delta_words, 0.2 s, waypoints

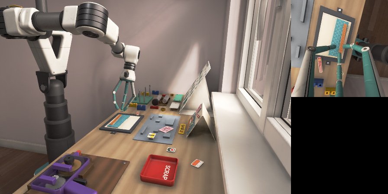R -127 332 982, -20 94 -27, -86 -3 52, 26, tips 0 -20 200, 17 10 200, -17 9 199. Base. Camera 395, 0 27 96, 100 1 0

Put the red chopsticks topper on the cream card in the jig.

R right 17 away 14 tipaway 7 cw 26 tipright 7 open 1t500500500i500500500m500500500 B500500500
